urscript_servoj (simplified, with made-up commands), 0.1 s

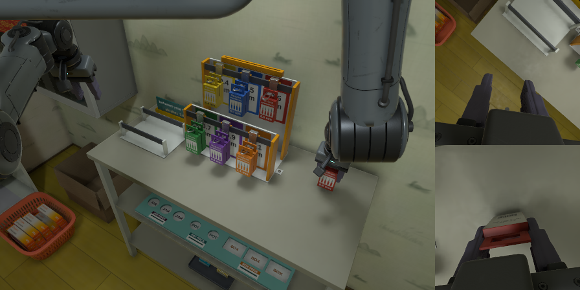R joints -14 10 16 68 -10 -41 28, 307 -444 70, 23 -15 -96, -52 -85 0, 51. L joints -22 -4 11 121 -23 -78 12, 366 271 322, 34 0 -94, 0 -100 0, 40. Torso joints 738. Base. Camera -356 -109 753, 76 2 -65, 2 -100 -1
right: servoj([-0.2413, 0.1726, 0.2729, 1.1837, -0.1735, -0.7180, 0.4829])
right: rq_move(116)
left: servoj([-0.3876, -0.0690, 0.1941, 2.1153, -0.4066, -1.3636, 0.2084])
left: rq_move(146)
set_torso([0.738])
set_base([0.000, 0.000, 0.0000])

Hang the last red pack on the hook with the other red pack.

right: servoj([-0.2968, 0.1525, 0.2849, 1.3499, -0.1910, -0.8342, 0.5031])
right: rq_move(121)
